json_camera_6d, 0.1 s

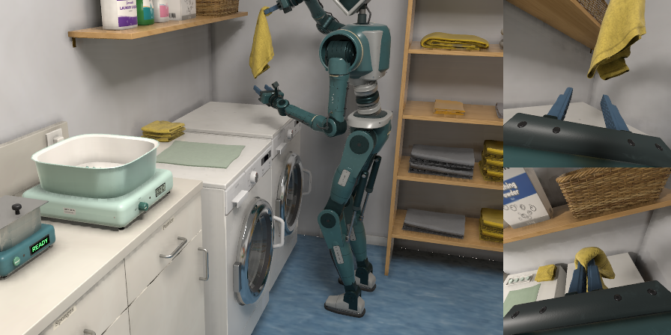R 76 -754 2718, -87 32 39, 29 -32 90, 5. L 46 -388 2736, -49 -54 68, 85 -14 51, 53. Base. Camera 703, 0 -95 -32
{"right": {"position": [0.076, -0.754, 2.718], "rotation": [-0.409, -0.894, -0.181, 0.288, -0.315, 0.904], "gripper": 0.005}, "left": {"position": [0.046, -0.388, 2.736], "rotation": [0.178, -0.831, -0.527, 0.851, -0.138, 0.506], "gripper": 0.053}, "base": [0.000, 0.000, 0.000]}

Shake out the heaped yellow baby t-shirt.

{"right": {"position": [0.075, -0.762, 2.714], "rotation": [-0.408, -0.894, -0.184, 0.286, -0.317, 0.904], "gripper": 0.000}, "left": {"position": [0.045, -0.388, 2.735], "rotation": [0.179, -0.831, -0.527, 0.850, -0.139, 0.508], "gripper": 0.053}, "base": [0.000, 0.000, 0.000]}
